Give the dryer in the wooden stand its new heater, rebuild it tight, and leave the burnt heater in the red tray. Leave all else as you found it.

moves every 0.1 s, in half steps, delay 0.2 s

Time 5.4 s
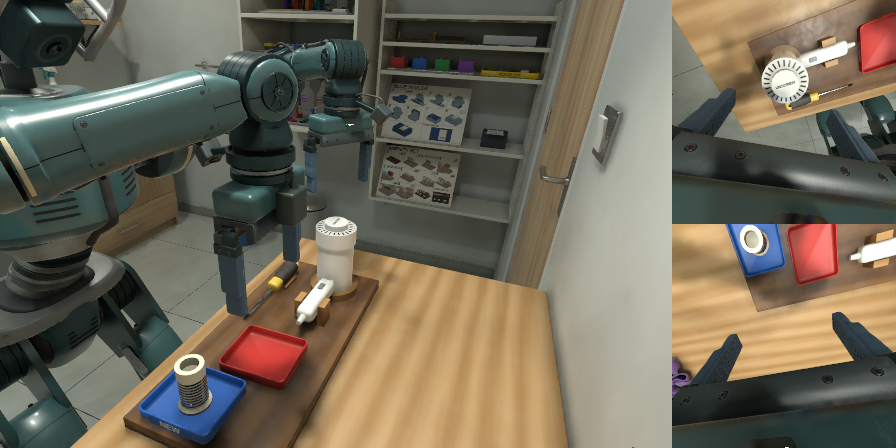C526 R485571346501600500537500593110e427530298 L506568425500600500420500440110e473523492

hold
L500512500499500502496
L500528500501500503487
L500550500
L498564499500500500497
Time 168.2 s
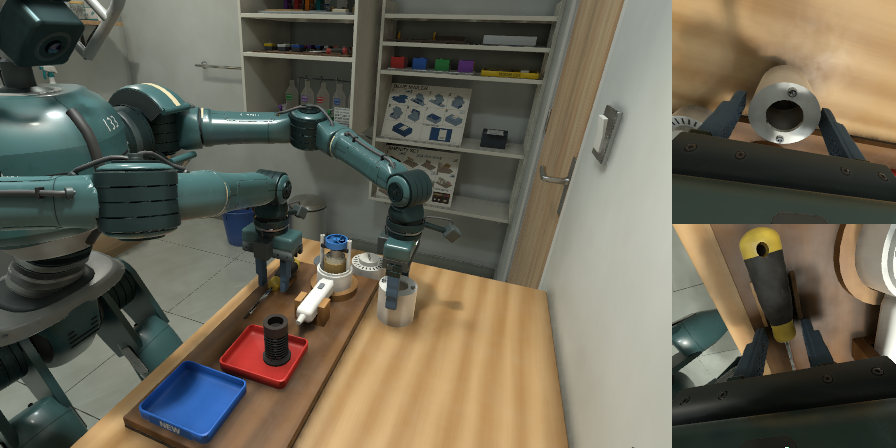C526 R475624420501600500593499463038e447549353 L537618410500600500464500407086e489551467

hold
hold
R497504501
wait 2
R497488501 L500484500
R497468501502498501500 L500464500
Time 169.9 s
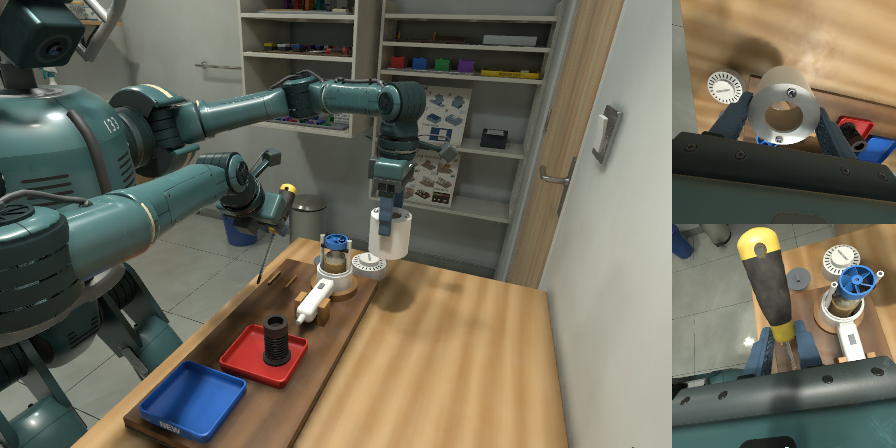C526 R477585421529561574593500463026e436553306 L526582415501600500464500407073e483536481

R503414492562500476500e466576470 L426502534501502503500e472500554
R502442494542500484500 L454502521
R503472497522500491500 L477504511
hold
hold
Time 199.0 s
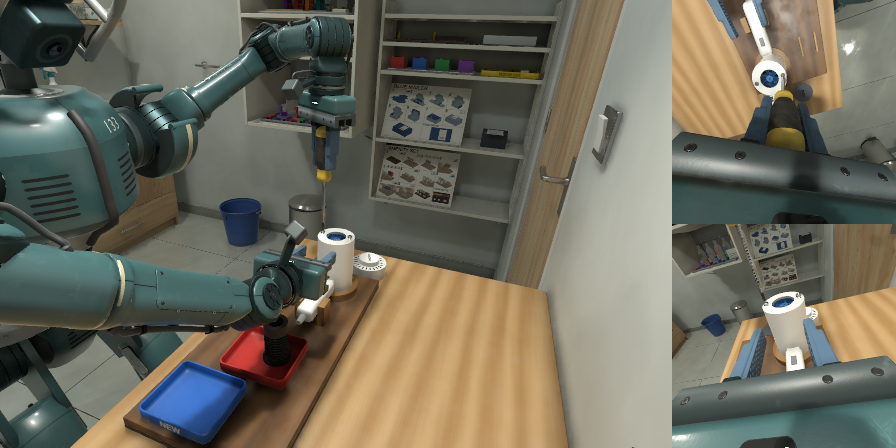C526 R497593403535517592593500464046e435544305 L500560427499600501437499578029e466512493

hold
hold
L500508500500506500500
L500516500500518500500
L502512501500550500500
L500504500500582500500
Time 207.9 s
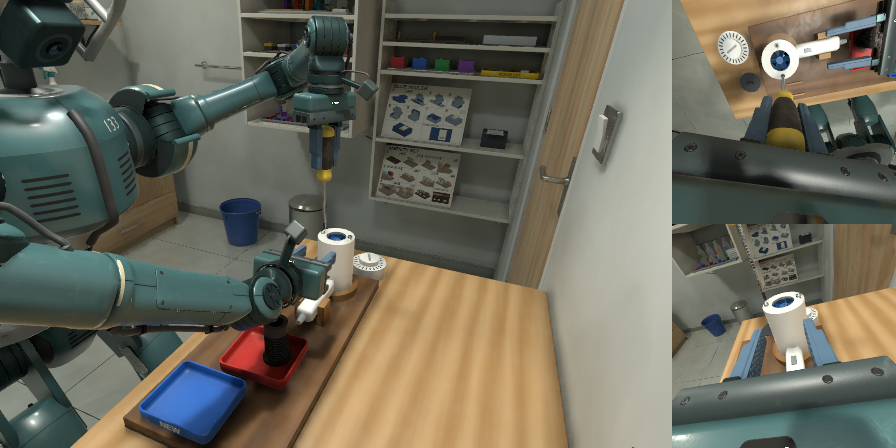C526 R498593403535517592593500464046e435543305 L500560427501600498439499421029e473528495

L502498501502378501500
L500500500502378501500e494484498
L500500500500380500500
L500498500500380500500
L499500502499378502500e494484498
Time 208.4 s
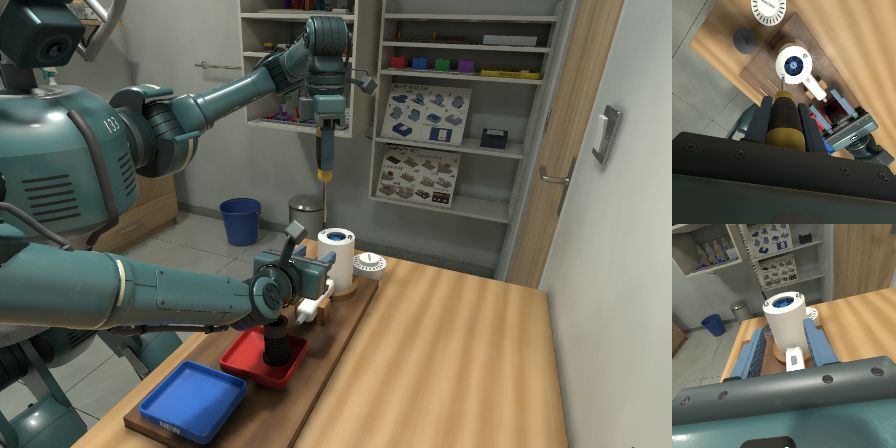C526 R497593403535517592593500465046e435544305 L500560427502600500543499410029e472524495

L500500500499380502500
L500500500500378500500e492482497
L500500500500378500500
L499498502499384502500
L499498502499400502500e494486498
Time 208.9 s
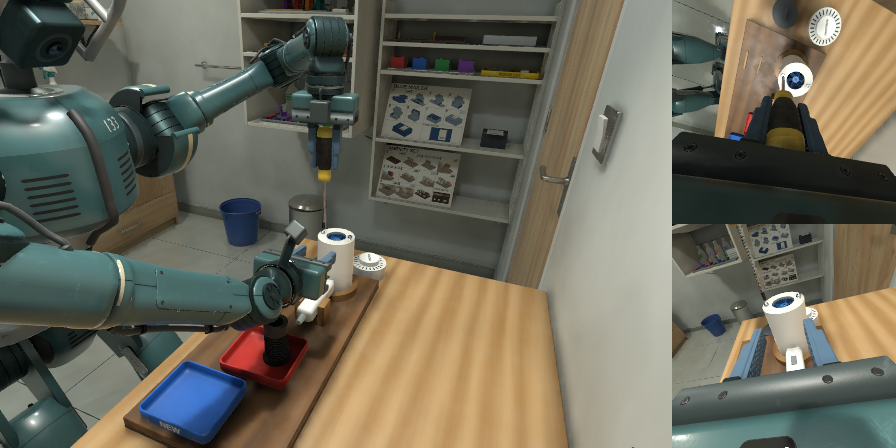C526 R497593403535517592593500464046e435544305 L500560427501600501600499499029e470520494

L500502500502426501500
L498508499500464500500
L500514500500500500500
L500512500500534500500
L500504500500560500500
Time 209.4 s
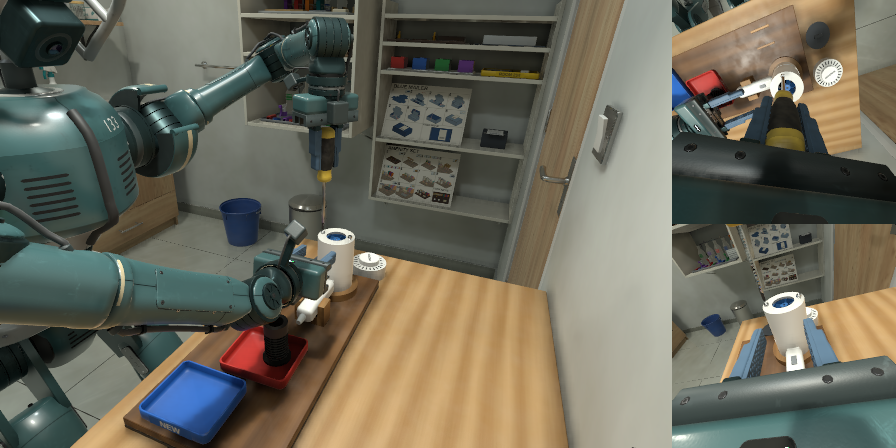C526 R497593403535517592593500464046e435543305 L500561427500600502580499560029e470519494

L499502502500588500500e504510501
L499502502500610500500
L500502500501618498500e504510500
L500502500503620499500
L502500501503622499500
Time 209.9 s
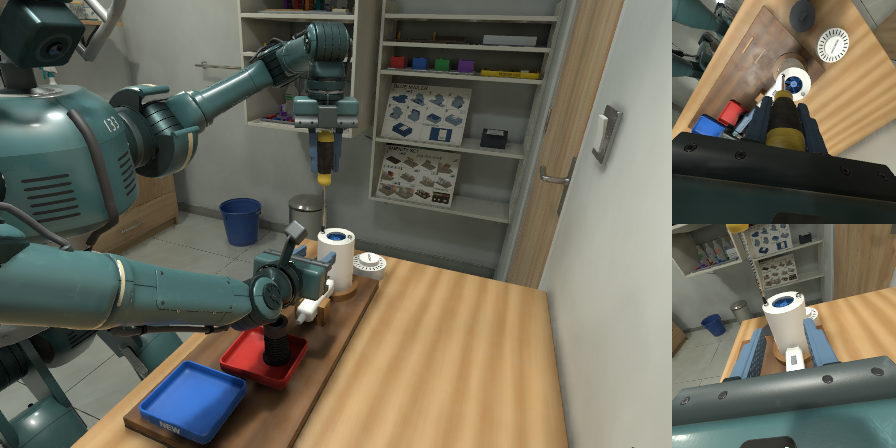C526 R497593403535517592593500464046e435544305 L500562427501600500600499490029e471522495

L502500501501620498500e506514502
L502500501501620498500
L500500500501620498500e504508501
L500500500501620498500
L500500500499622497500
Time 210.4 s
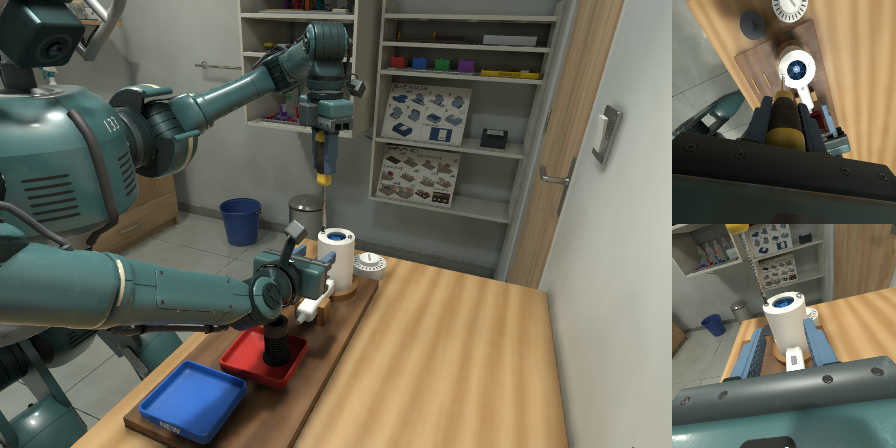C526 R497593403535517592593500464046e435543305 L500562427501600499536499407029e472526495

L502500501499622497500e502508501
L502500501499614497500
L500500500501574498500
L500500500501528498500
hold
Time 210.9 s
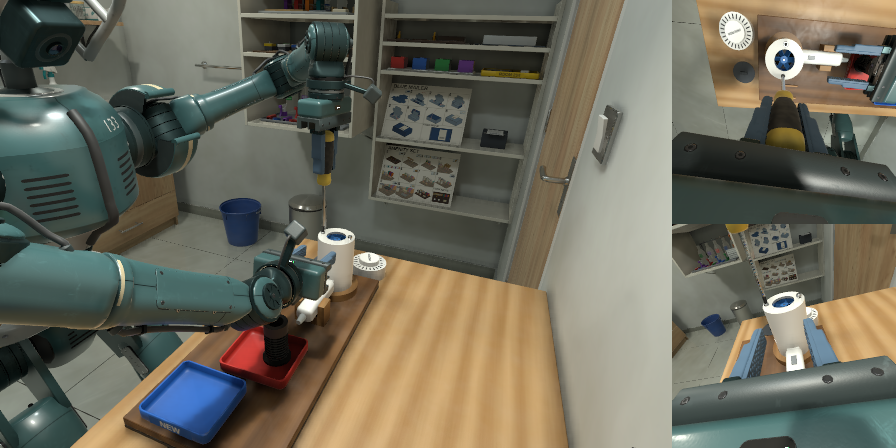C526 R497593403535517592593500464046e435543305 L500562427500600498435499424029e473528495

hold
L502500501500532500500
L502500501500556500500
L500500500499542497500
hold
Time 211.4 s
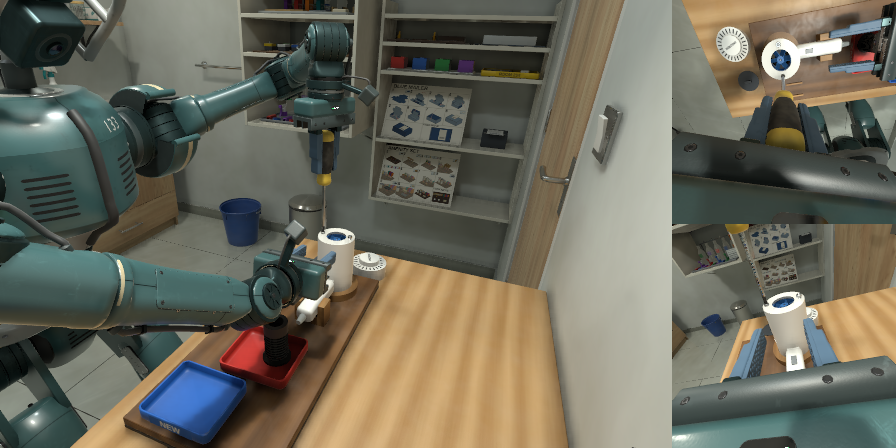C526 R497593403535517592593500464046e435543305 L500562427499600498424499436029e474529495

hold
L503500499500504500500
hold
hold
L500492500501496498500
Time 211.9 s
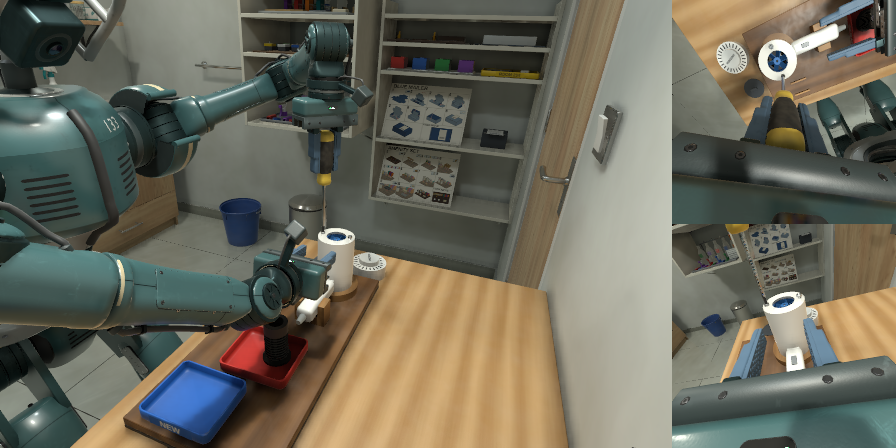C526 R497593403535517592593500464046e435543305 L500562427499600498417499445029e474530495

L500486500501486498500
L500486500501452498500e493484502
L500494500500418500500e493484502
L500498500500396500500
L500500500499386502500
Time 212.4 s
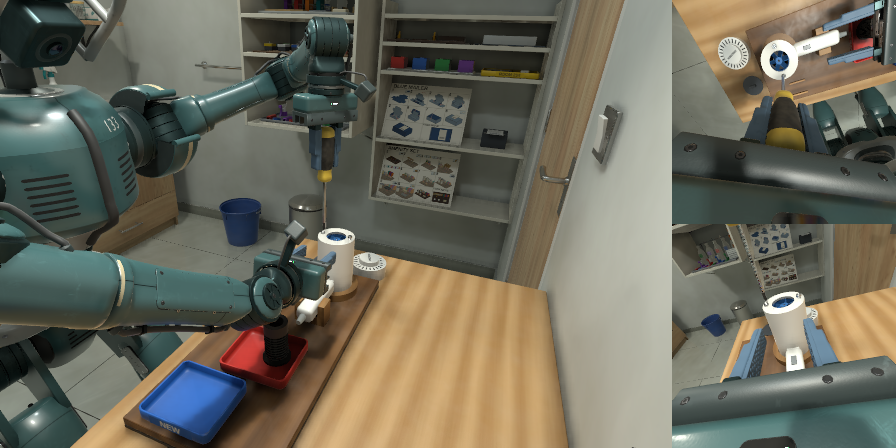C526 R497593403535517592593500464046e435543305 L500560427501600499433500426029e473527495

L500500500499380502500e494486500
L500500500500380500500
L500500500500388500500
L500502500500404500500e494486498
L500508500500446500500
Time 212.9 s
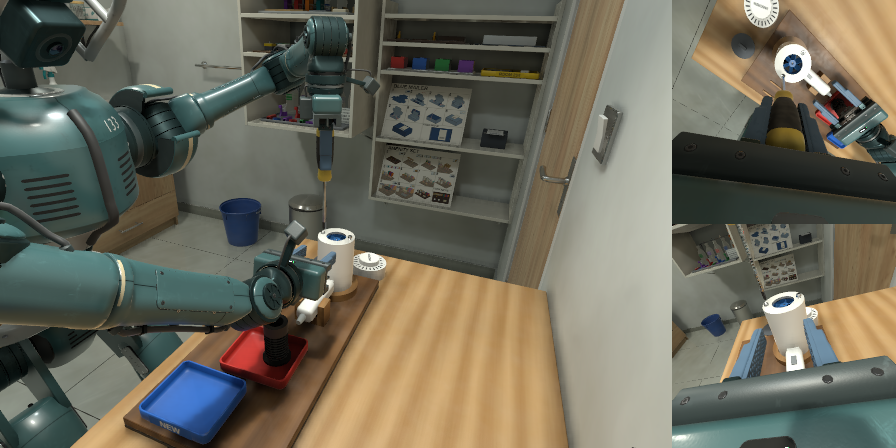C526 R497593403535517592593500464046e435543305 L500560427502600499531499405029e472525495

L500514500500490500500
L500512500499522502500
L502504501500544500500
L502502501501576498500
L500502500501602498500e504510501
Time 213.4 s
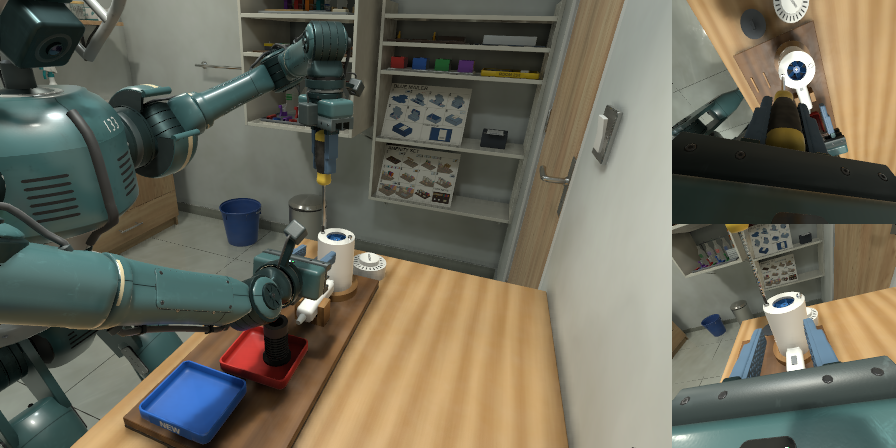C526 R497593403535517592593500465046e435543305 L500562427501600499552499414029e472525495

L500502500501590498500
L500502500501562498500
L502502501501534498500
hold
hold
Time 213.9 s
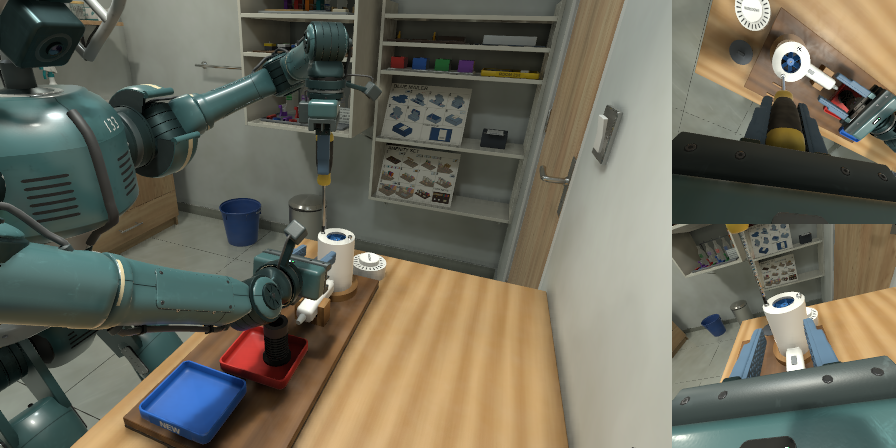C526 R497593403535517592593500464046e435543305 L500562427501600499488499401029e473527495

L500494500501496498500
L502484501501488498500
L504478500500480500500
L508480495500470500500
L530488488500444500500e506480479
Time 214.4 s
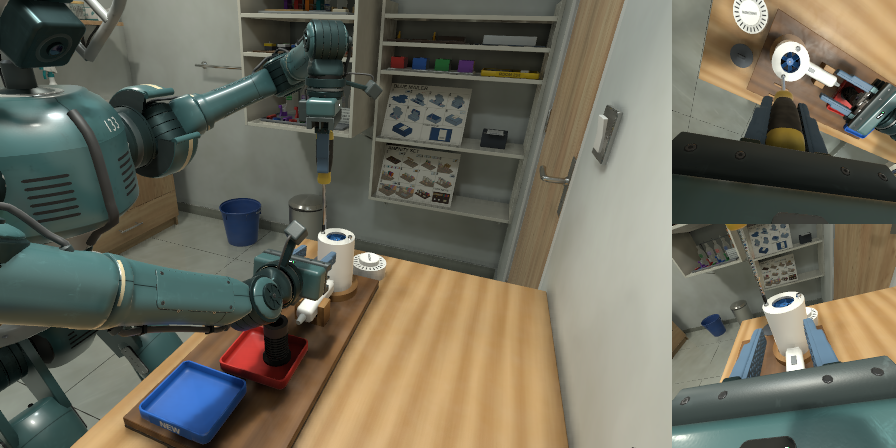C526 R497593403535517592593500464046e435544305 L500559427501600499494499400029e473526495

L553494479500416500500e511476466
L560500477500398500500e514480461
L554502480500392500500e514484462
L532504488500390500500e506486477
L510506495500388500500e500488489
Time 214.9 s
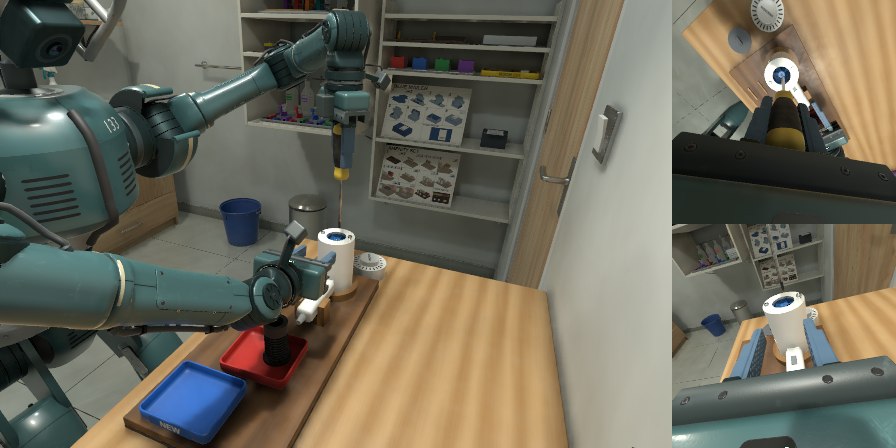C526 R498593403535517592593500464046e435543305 L511558423502600500557499418029e476521486

L501504498500388500500e495486496
L498500499500390500500
L500498500500388500500
L499500502500386500500e492484497
L499500502499386502500
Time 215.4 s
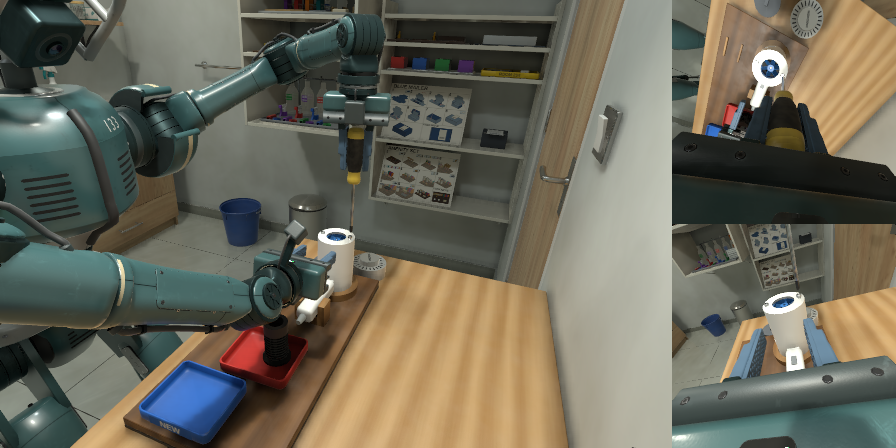C526 R497593403535517592593500464046e435543305 L513559422501600501600499505029e475518485

L498500499499390502500
L500500500499390502500e491482495
L500500500502388501500
L498498499502388501500
L498500499500388500500e492486499
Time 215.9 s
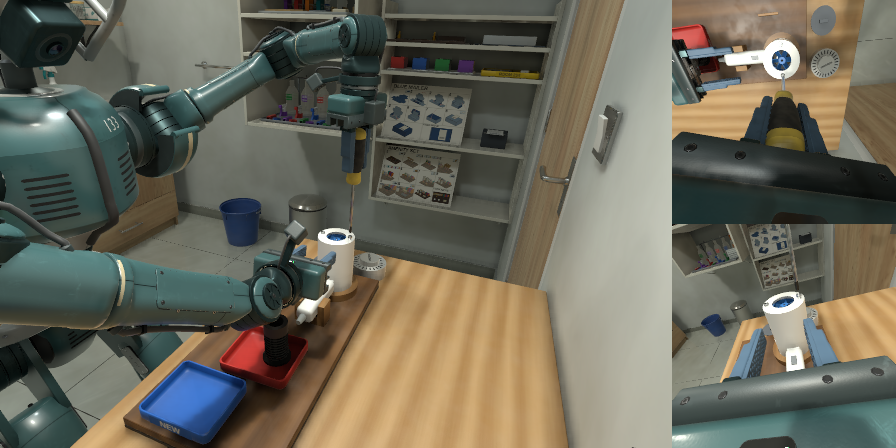C526 R498593403535517592593500464046e435544305 L513559422499600501546499589029e473513484

L500500500500390500500
L500498500500388500500e488482498
L501500498500388500500
L500500500500388500500e497498503
L500500500499388502500
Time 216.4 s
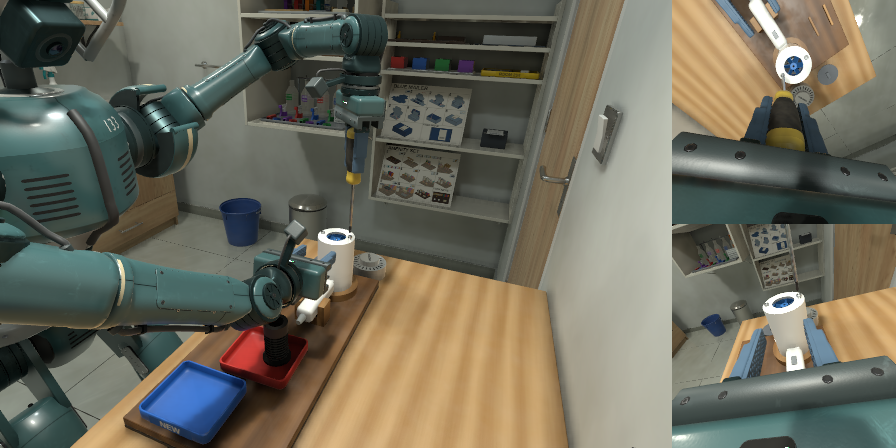C526 R497593403535517592593500464046e435544305 L513559422499600500448499586029e470509483

L500498500499394502500e502506505
L500498500500416500500
L500500500500444500500
L500500500500472500500
hold
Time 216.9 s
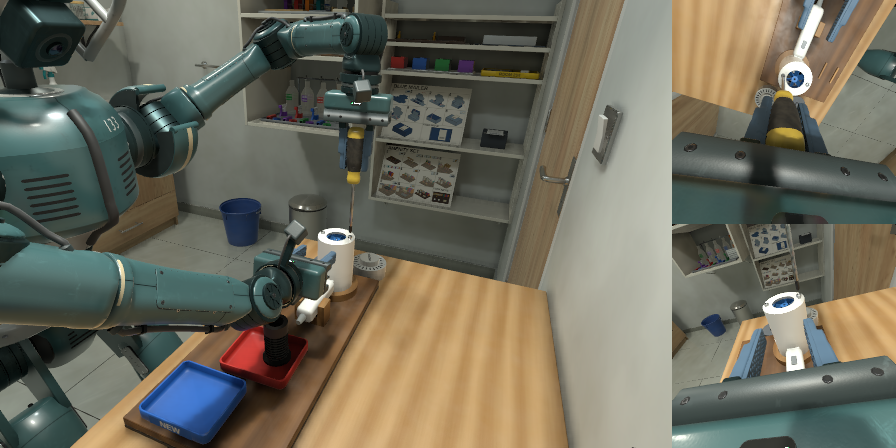C526 R497593403535517592593500464046e435543305 L513559422499600498401499513029e470510484

hold
L500502500503500499500
L498508499
L498512499502506501500
L500514500500516500500
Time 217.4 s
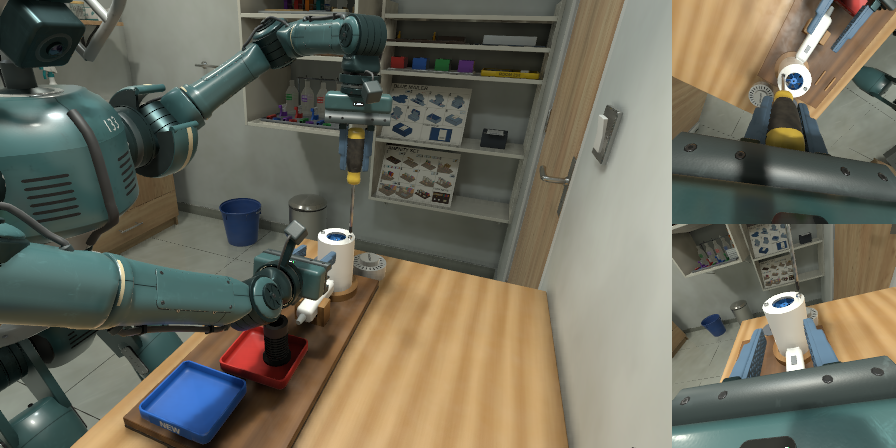C526 R497593403535517592593500464046e435543305 L513559422500600499400500505029e470510484

L500510500500536500500
L500504500500560500500
L502504501500588500500e508514503
L501504503500612500500
L501504503500620500500e507516505
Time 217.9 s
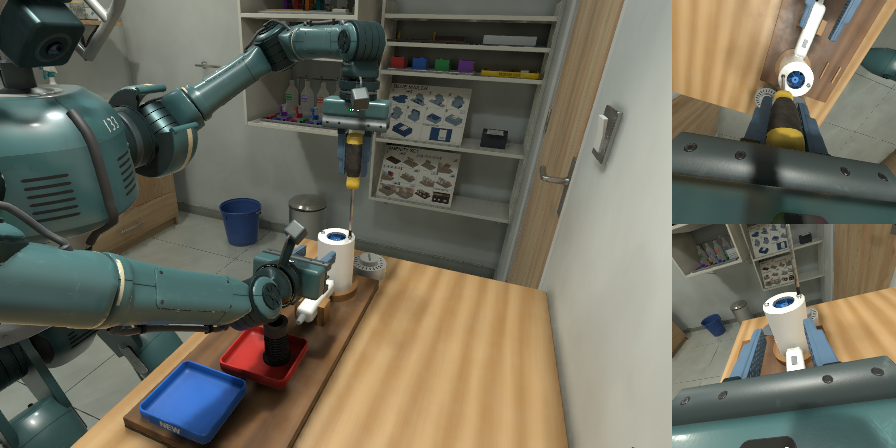C526 R497593403535517592593500464046e435543305 L513561421499600500408499539029e472512484

L502504501498620499500
L502504501501620498500
L502504501501624498500e508516503
L502502501500622500500
L502502501500620500500e507516505
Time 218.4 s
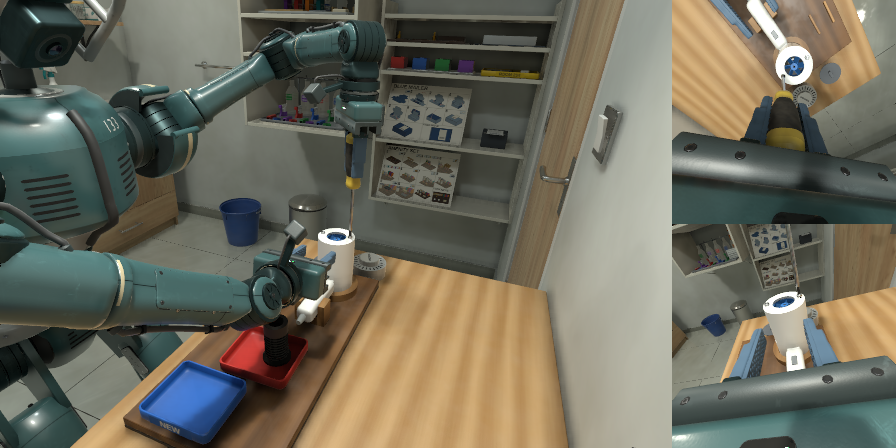C526 R497593403535517592593500464046e435544305 L513561422500600501492499600029e474517485

L502502501498622499500
L500502500498622499500e505514504
L501502498499622497500
L501502498499622497500e506512502
L503502499500620500500
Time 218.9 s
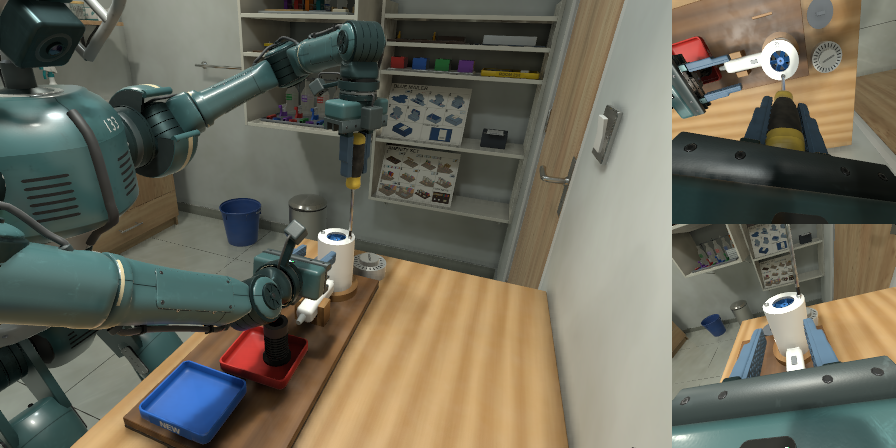C526 R497593403535517592593500464046e435544305 L513561422500600501586499550029e476521486

L500502500500620500500e506514502
L500502500498620499500
L500502500498622499500e503512503
L501502498500620500500
L501502498501622498500e504510500
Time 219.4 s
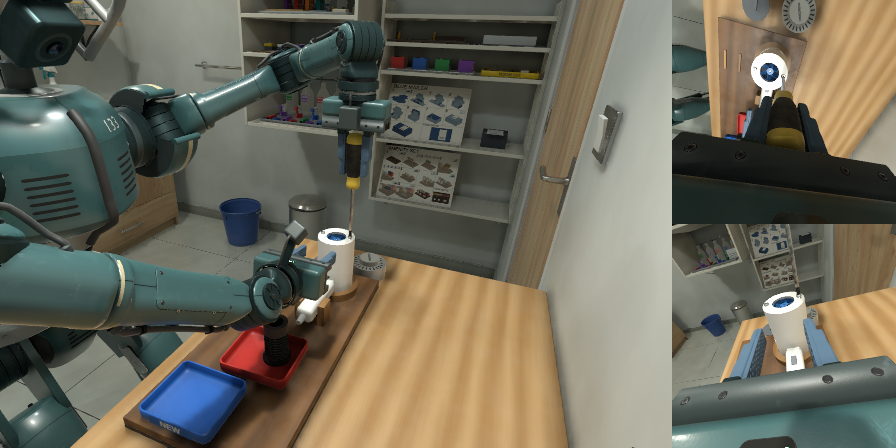C526 R497593403535517592593500464046e435544305 L513561422501600500583499445029e477524486

L500502500500622500500
L500502500498622499500e504510501
L500502500498620499500
L500502500501618498500
L500502500501600498500e503508499
